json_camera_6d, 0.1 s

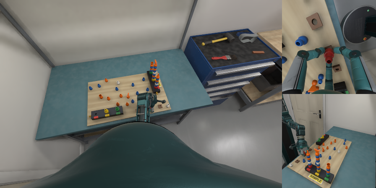R 63 100 903, 0 52 85, -64 65 -40, 30, tips 0 -22 153, 21 12 152, -20 12 153. Base. Camera 869, 0 -51 -86
{"arm": {"position": [0.063, 0.100, 0.903], "rotation": [0.765, 0.549, -0.337, -0.645, 0.653, -0.397], "gripper": 0.030, "thumb": [0.000, -0.022, 0.153], "index": [0.021, 0.012, 0.152], "middle": [-0.020, 0.012, 0.153]}, "base": [0.000, 0.000, 0.000]}

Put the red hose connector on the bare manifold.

{"arm": {"position": [0.063, 0.102, 0.906], "rotation": [0.764, 0.551, -0.335, -0.645, 0.655, -0.394], "gripper": 0.010, "thumb": [0.000, -0.019, 0.153], "index": [0.016, 0.009, 0.152], "middle": [-0.017, 0.010, 0.153]}, "base": [0.000, 0.000, 0.000]}
